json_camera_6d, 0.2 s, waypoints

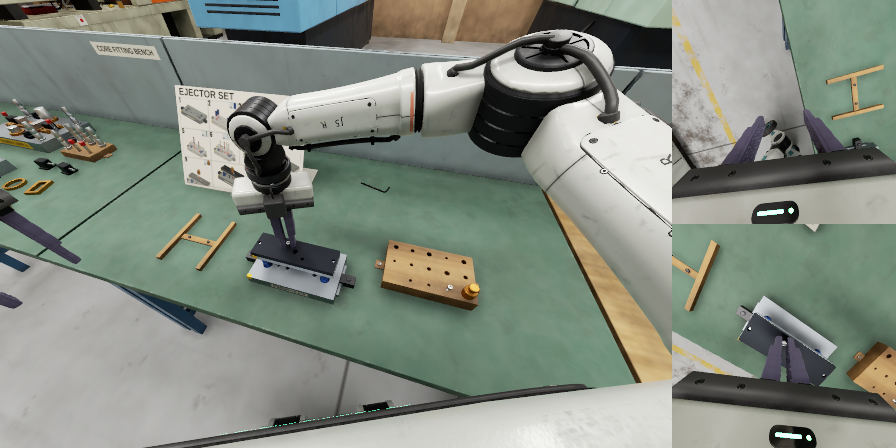R -107 38 499, -1 65 76, 99 -13 12, 9. L -474 84 359, 0 66 75, 39 -69 60, 72. Base. Head -7 49. Camera 496, 0 -66 -75
{"right": {"position": [-0.107, 0.038, 0.499], "rotation": [-0.171, -0.746, 0.644, 0.985, -0.126, 0.116], "gripper": 0.009}, "left": {"position": [-0.474, 0.084, 0.359], "rotation": [-0.920, -0.297, 0.257, 0.393, -0.693, 0.605], "gripper": 0.072}, "base": [0.000, 0.000, 0.000], "head": [-0.119, 0.851]}

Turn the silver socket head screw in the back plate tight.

{"right": {"position": [-0.107, 0.038, 0.499], "rotation": [-0.171, -0.746, 0.644, 0.985, -0.125, 0.116], "gripper": 0.024}, "left": {"position": [-0.474, 0.084, 0.359], "rotation": [-0.920, -0.297, 0.257, 0.393, -0.693, 0.605], "gripper": 0.072}, "base": [0.000, 0.000, 0.000], "head": [-0.118, 0.851]}
